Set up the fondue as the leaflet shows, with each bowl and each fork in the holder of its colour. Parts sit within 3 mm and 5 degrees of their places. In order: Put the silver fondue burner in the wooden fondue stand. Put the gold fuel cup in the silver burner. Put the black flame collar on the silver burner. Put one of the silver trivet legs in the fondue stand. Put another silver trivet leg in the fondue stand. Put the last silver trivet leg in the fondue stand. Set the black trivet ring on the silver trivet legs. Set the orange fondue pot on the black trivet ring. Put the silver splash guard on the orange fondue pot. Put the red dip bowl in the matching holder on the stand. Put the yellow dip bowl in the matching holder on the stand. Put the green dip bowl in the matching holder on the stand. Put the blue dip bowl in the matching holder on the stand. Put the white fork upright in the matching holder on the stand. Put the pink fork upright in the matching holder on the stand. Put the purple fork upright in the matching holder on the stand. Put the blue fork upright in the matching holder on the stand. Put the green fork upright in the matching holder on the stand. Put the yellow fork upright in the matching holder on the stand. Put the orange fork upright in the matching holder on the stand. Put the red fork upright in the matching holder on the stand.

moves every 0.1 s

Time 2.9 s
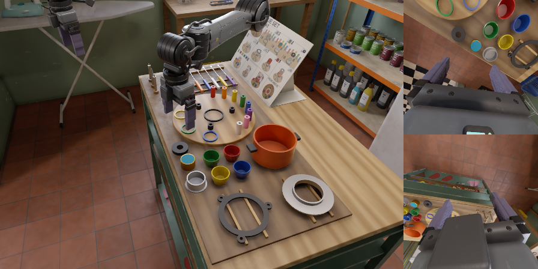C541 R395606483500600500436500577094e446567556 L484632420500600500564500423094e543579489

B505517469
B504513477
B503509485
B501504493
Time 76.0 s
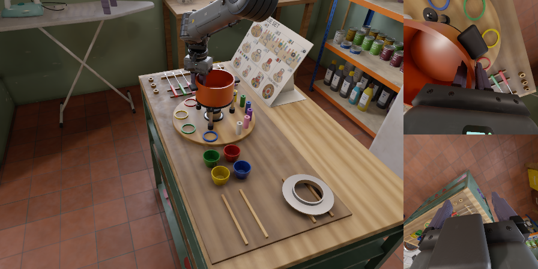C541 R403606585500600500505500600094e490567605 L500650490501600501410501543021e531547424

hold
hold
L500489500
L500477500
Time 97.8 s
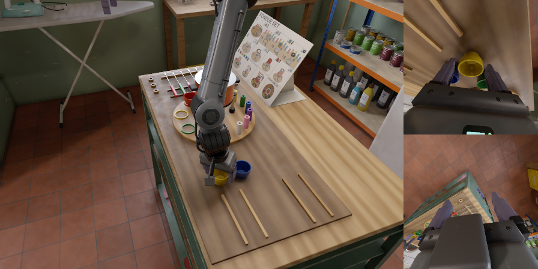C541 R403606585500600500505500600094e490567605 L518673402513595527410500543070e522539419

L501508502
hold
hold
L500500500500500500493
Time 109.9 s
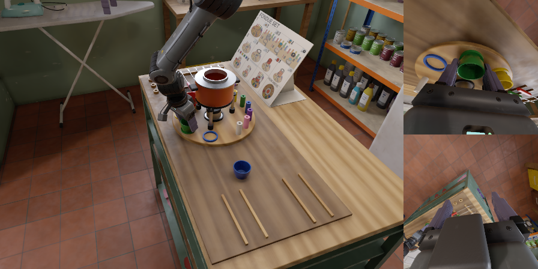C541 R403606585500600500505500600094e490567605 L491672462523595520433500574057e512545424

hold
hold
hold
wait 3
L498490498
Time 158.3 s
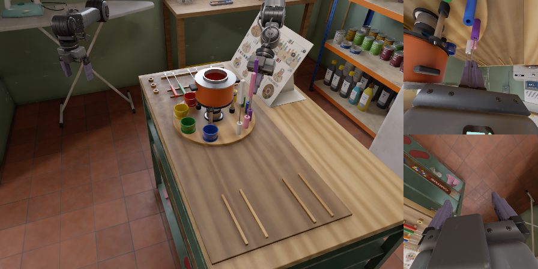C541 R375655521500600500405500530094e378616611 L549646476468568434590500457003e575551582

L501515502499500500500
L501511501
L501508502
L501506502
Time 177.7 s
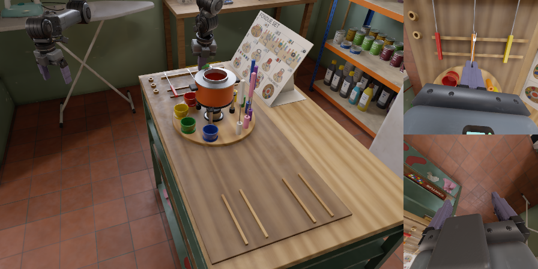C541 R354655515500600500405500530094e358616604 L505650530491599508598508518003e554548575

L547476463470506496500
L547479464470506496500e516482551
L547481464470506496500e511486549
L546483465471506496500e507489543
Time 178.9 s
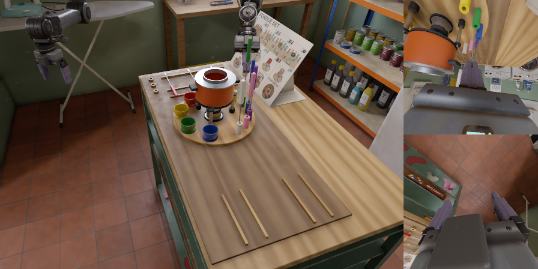C541 R354655515500600500405500530094e358615604 L546636499496569428600500495003e562538605

L500505500
hold
hold
hold
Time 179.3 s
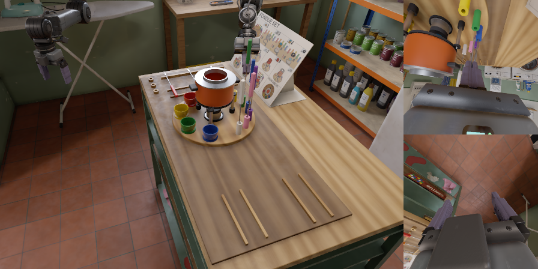C541 R354655515500600500405500530094e358615604 L546638499496569428600500495003e562538604

L499504500
L499507500
L499508500
L500507500
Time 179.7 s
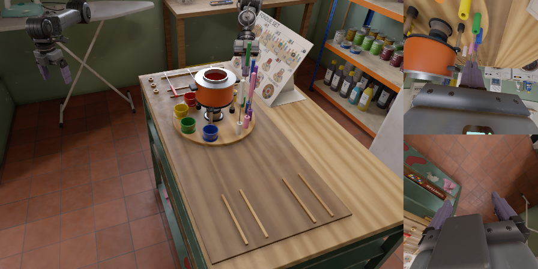C541 R354655515500600500405500530094e358615604 L546640499496569428600500495003e562539602

hold
hold
hold
L500507500
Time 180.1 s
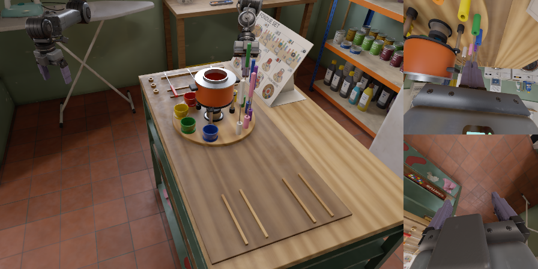C541 R354655515500600500405500530094e358615604 L546641499496569428600500495003e562539602

L500514500499500500500
L499518501
L500519502499500500500
L500515502
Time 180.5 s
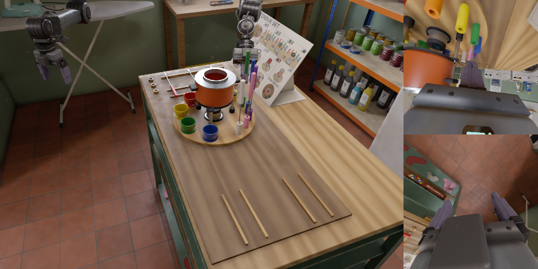C541 R354655515500600500405500530094e358615604 L546648500496568427600500495003e561541597

L500510502
L501508502
L500507502
hold
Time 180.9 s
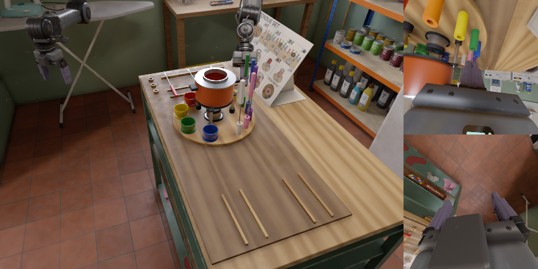C541 R354655515500600500405500530094e358615604 L546652500496568426600500495003e561543594

hold
hold
L500501501500500500515
hold
hold
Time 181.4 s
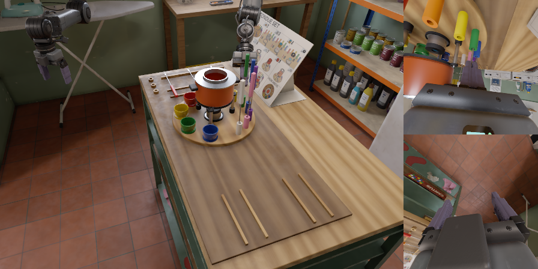C541 R354655515500600500405500530094e358615604 L546652500496567426600500495003e560543594

hold
hold
hold
hold
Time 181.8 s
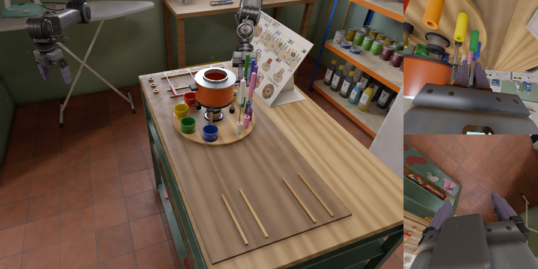C541 R354655515500600500405500530094e358615604 L546653501496568426600500495018e560543594

hold
hold
L500493508
L501485516
L502480520e504488530
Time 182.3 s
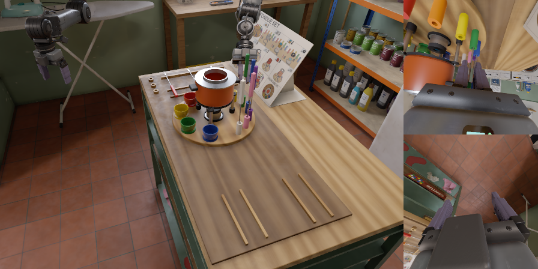C541 R354655515500600500405500530094e358615604 L545650503496567426600500495018e561541598

L501477519500500500505e503487534
L500470512
L500463505
L500459503502500500500
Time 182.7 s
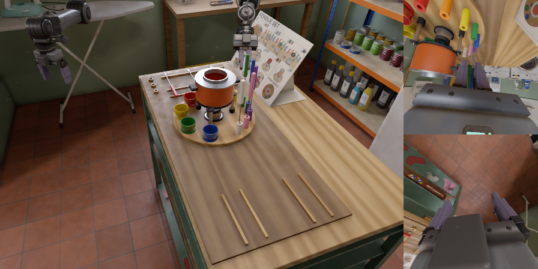C541 R354655515500600500405500530094e358616604 L546636510497568426600500495018e562534612

L498462505504500500500
L496473508507499501500
L495486512510498502500
L492500518514497503500
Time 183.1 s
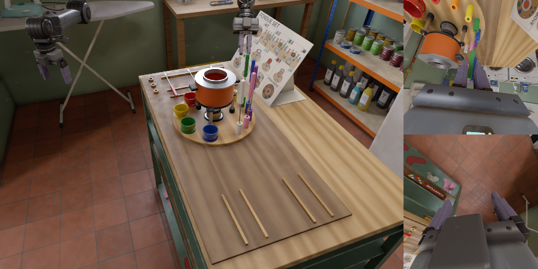C541 R354655515500600500405500530094e358616604 L544624513497575434600502497023e560528620

L490512525519496503500
L487522531524495503500
L486528536528495504500
L485531538529494504500
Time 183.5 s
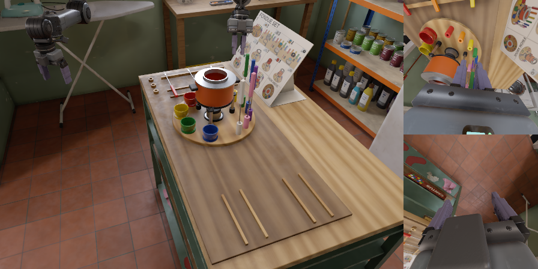C541 R354655515500600500405500530094e358616604 L539632527496593463600506505023e561526613

L485531539529494504500
L484531539530494505500
L484530539530494505500
L483529539529495504500
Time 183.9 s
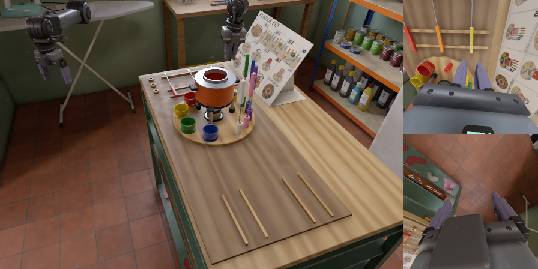C541 R354655515500600500405500530094e358616604 L533645544491599505598508518023e561533597

L483528539529495504500
L483527538530494504500
L484525537529494504500
L486521532525495504500
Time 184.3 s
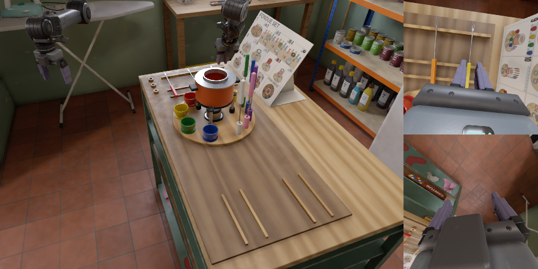C541 R354655515500600500405500530094e358616604 L525657561483587546596504529023e556547580

L488518527520496503500
L492515519514498502500
L495512511509499501500
L498511505
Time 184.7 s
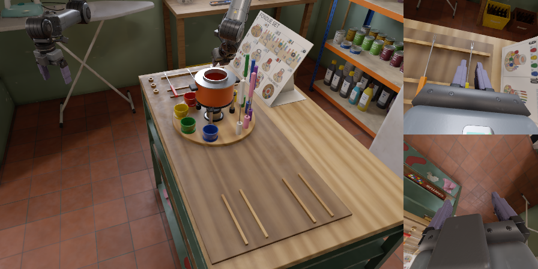C541 R354655515500600500405500530094e358616604 L521664569477574564594500533023e551557572

L500510502501500500500
L501506500
L500502499
hold
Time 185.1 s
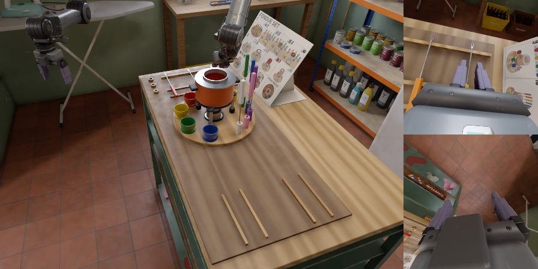C541 R354655515500600500405500530094e358616604 L521666570477573565594500533023e550559571

hold
L500510500
L500520501e493510492
L499523501e491512490
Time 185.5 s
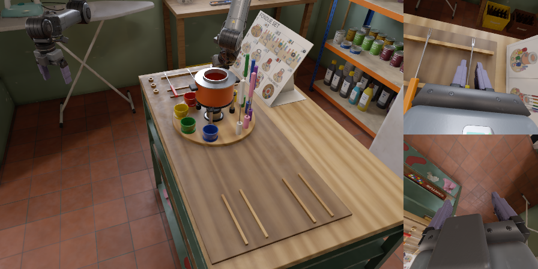C541 R354655515500600500405500530094e358616604 L521672570477573565594500533023e549562569

L499520500
L500512500
hold
hold
L500500500500500500478
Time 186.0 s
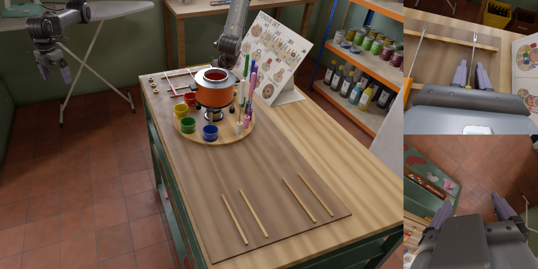C541 R354655515500600500405500530094e358616604 L521676570477573565594500533023e546565567

hold
hold
hold
hold
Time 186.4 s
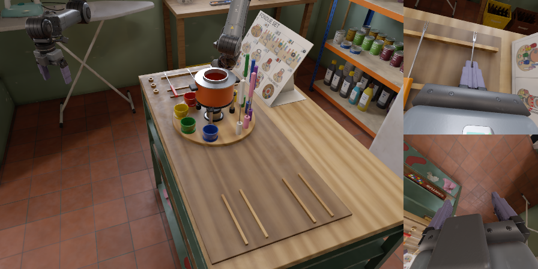C541 R354655515500600500405500530094e358616604 L521676570477573565594500533003e546565567

hold
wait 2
L500490500
L501481499499500500500
L503481493495501499500
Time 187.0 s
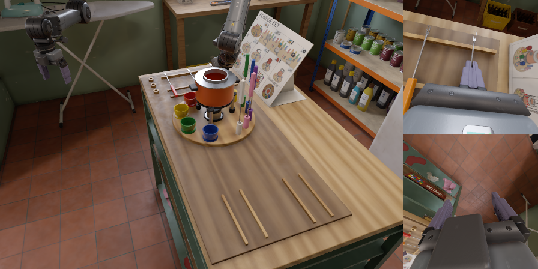C541 R354655515500600500405500530094e358615604 L521672570477573564594500533003e548562568

L504486487491502499500
L506487479485503498500
L509485471479504497500
L511482465474505497500
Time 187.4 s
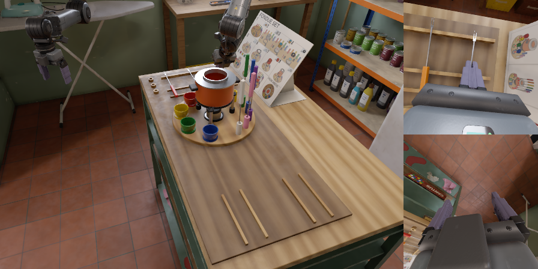C541 R354655515500600500405500530094e358616604 L524666561483586547596504528003e554552576

L511480461472505496500
L511479459471505496500
L511478459470506496500
L511477459470506496500e508476535
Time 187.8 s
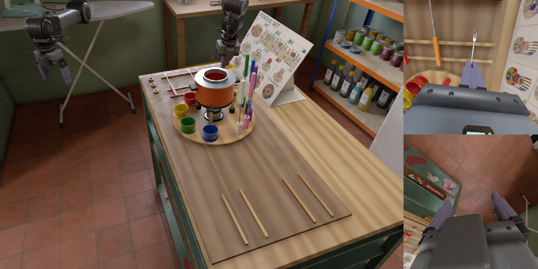C541 R354655515500600500405500530094e358616604 L529657543491599507598508517003e559539589

L511476459470506496500e505479532
L511475459470506496500e503481529
L511475459470506496500
L511475460470506496500
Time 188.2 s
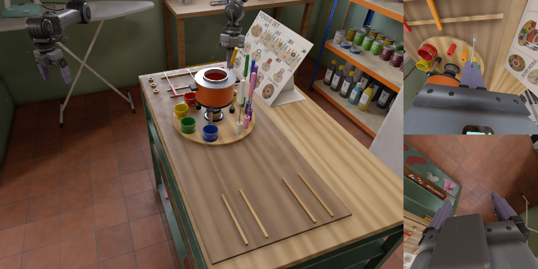C541 R354655515500600500405500530094e358616604 L534646525496593463600507505003e561531602

L510475463472505496500
L508478468476505497500
L507483474480504497500
L505491483486503498500
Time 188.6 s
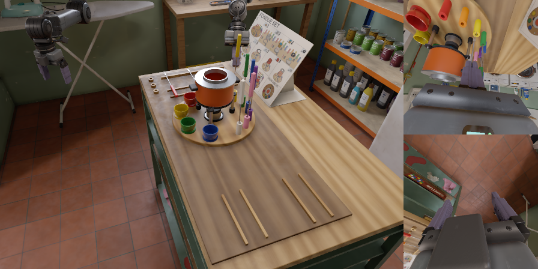C541 R354655515500600500405500530094e358616604 L537636511497574433600501497003e561529606

L503498491492502499500
L501503495
L500507499
L500507500
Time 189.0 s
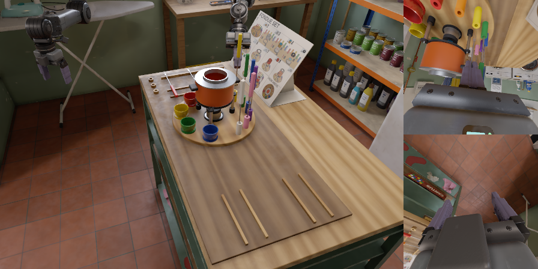C541 R354655515500600500405500530094e358616604 L538636508496569428600500495003e561531604

L500505500
hold
L500501500
hold
hold
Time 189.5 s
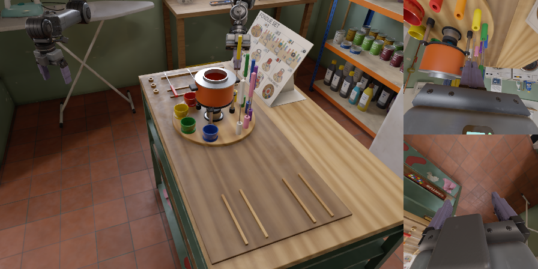C541 R354655515500600500405500530094e358616604 L538638508496569428600500495003e561531603

L499504501
L499507501
L499508501
L500507500
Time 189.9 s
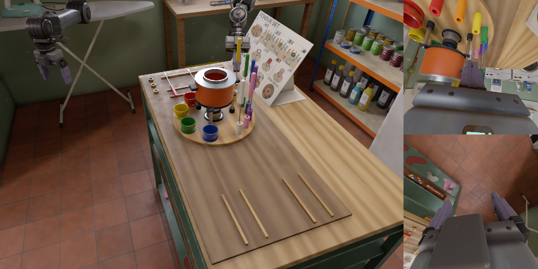C541 R354655515500600500405500530094e358616604 L538641509496569428600500495003e561532602

hold
hold
hold
L500507501499500500500
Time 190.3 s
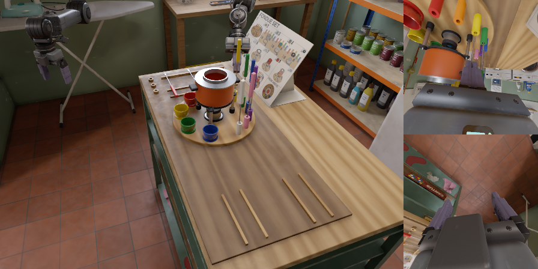C541 R354655515500600500405500530094e358616604 L538641508496569427600500495003e561533601

L500515501
L500519501498500500500
L500519501
L500515502
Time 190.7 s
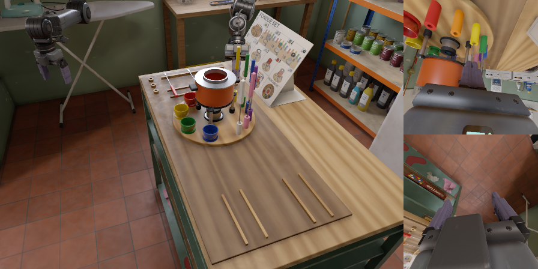C541 R354655515500600500405500530094e358616604 L538650509496567426600500495003e561537596

L500510502
L500508503
L500506502
L500504502
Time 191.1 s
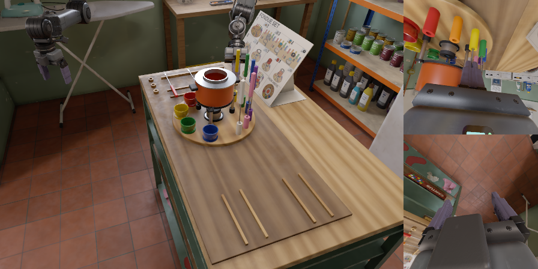C541 R354655515500600500405500530094e358616604 L538652510496567426600500495003e560539593

hold
hold
L500502501501500499515
hold
hold
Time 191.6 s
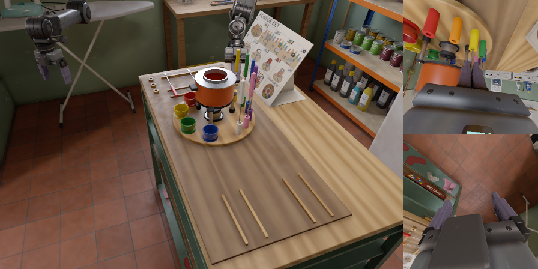C541 R354655515500600500405500530094e358616604 L538653510496567426600499495015e560540593

hold
L500500500
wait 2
L500493508
L501485516
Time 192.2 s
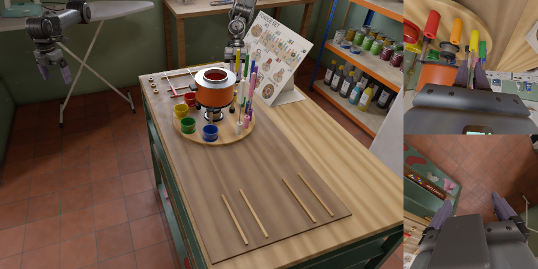C541 R354655515500600500405500530094e358616604 L538652511497567426600499495018e561539594

L501483520e503484523
L499485520502499501505
L494493517506498502500
L489502515511498502500
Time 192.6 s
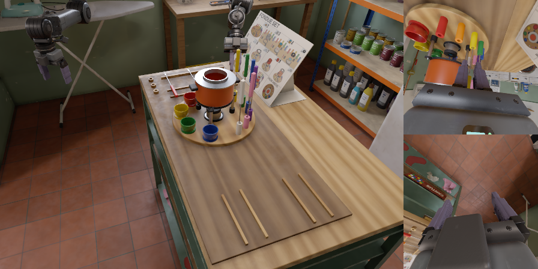C541 R354655515500600500405500530094e358616604 L537646520497571429600501496018e561532603

L482508516517497503500
L478512520523496504500
L475514523527495504500
L472514525529495504500
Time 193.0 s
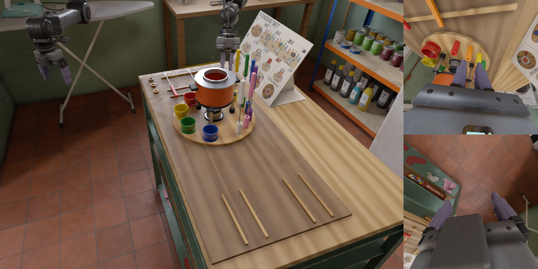C541 R354655515500600500405500530094e358616604 L528651528496589455600506503023e561532601

L472513526529495504500
L472513527530494504500
L471512527530494504500
L470511526530494504500
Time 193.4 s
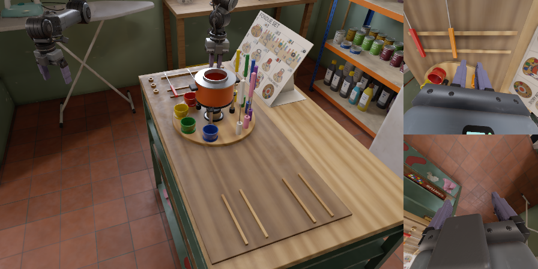C541 R354655515500600500405500530094e358616604 L516656540492600496599508515023e559541588

L470511526530494504500
L469511526530494504500
L469510525529494504500
L471508524528495504500
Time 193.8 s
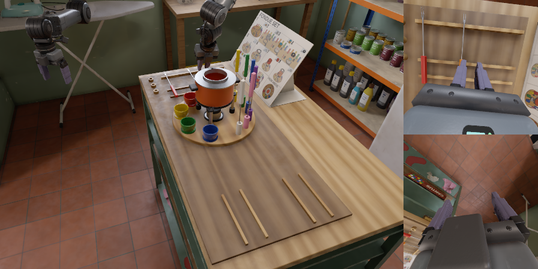C541 R354655515500600500405500530094e358616604 L503661551485591538596505527023e551554571

L476507521524496504500
L480506517520496503500
L486506512514497502500e484513483
L492507506508498501500e489507489
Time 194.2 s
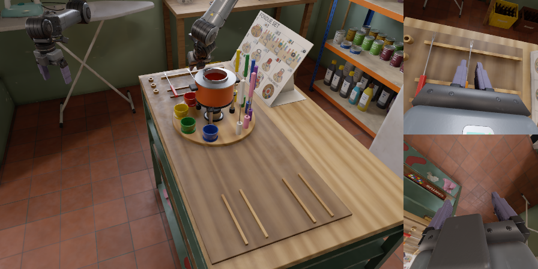C541 R354655515500600500405500530094e358616604 L494663559478575563594500533023e543564561

L497508502e493504493
L499510502e495502495
hold
hold
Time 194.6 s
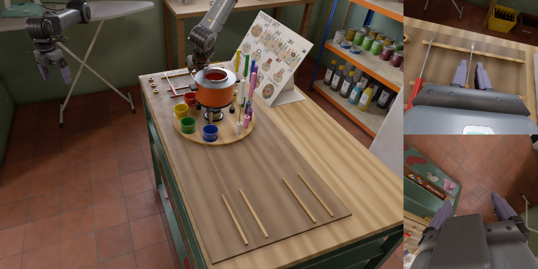C541 R354655515500600500405500530094e358615604 L493667560477573565594499534023e540565558

L501500499
hold
L500502500
L500510501
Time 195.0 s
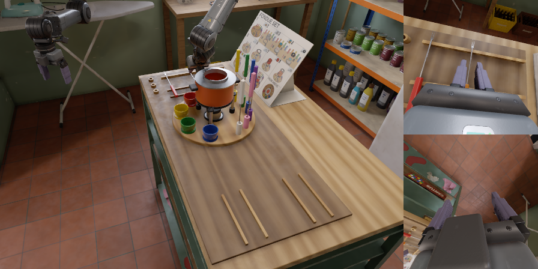C541 R354655515500600500405500530094e358616604 L493667560477573564594499534023e540565558

L500519501
L500522501
L500520500
L500512500
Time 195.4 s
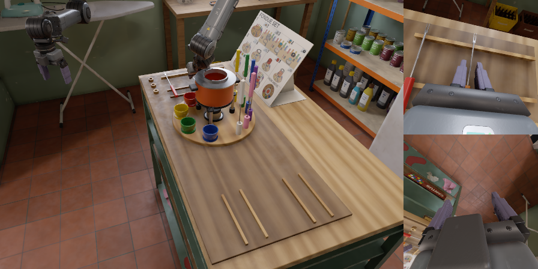C541 R354655515500600500405500530094e358616604 L493675560477573564594499534023e537570557

hold
hold
L501500499500500500478
L500500499
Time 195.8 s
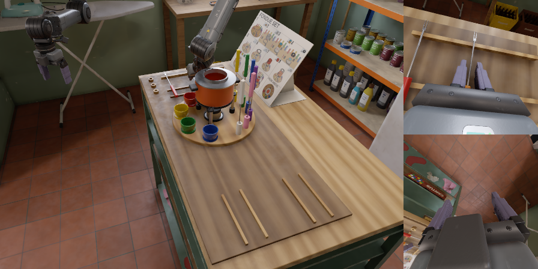C541 R354655515500600500405500530094e358616604 L493676560477573564594499534023e536570556

hold
hold
hold
hold
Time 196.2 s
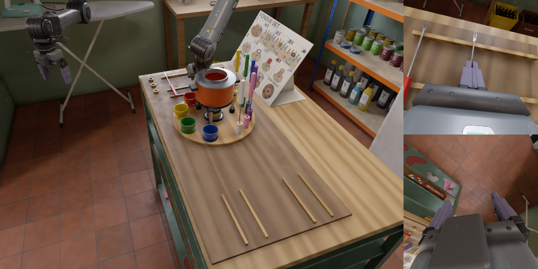C541 R354655515500600500405500530094e358616604 L493677560477573564594500534003e536571556

hold
hold
L500490500
L501481499499500500500
L504481495495501500500
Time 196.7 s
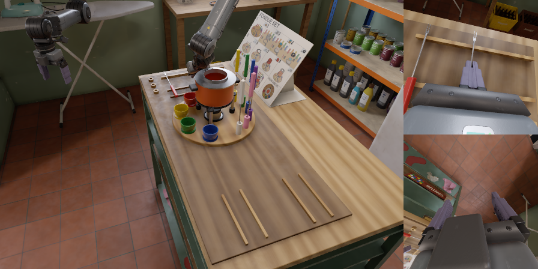C541 R354655515500600500405500530094e358615604 L493672560477574564594500534003e538568557

L508486491491502499500
L512487485485503498500
L516485479479504497500
L521482474474505496500
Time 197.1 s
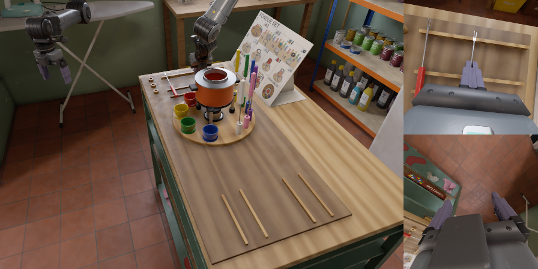C541 R354655515500600500405500530094e358616604 L498666553482586547596504529003e547559565

L523479471472506496500
L523478470471506496500
L523478469470506496500
L523477470470506496500
